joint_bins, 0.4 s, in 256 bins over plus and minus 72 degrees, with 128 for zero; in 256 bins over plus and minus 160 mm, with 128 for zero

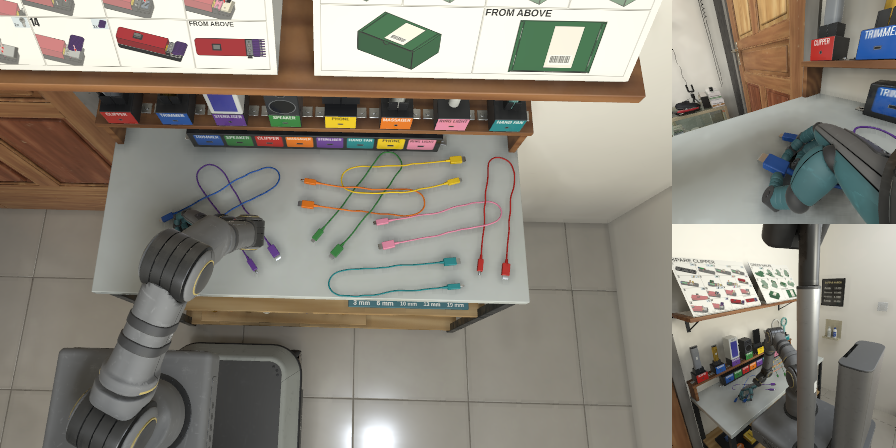R joints 25 61 2 99 -111 -60 84, 430 31 -2, -37 62 -69, 86 51 0, 10, tips 15 22 90, 15 51 91, 6 37 62. Torso joints 578. Base. Camera 122 -337 1145, 29 1 -96, 3 -100 0

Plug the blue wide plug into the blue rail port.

129 112 128 141 133 129 132 25 128 128 128 129 124 129 128 128 128 128 128 128 128
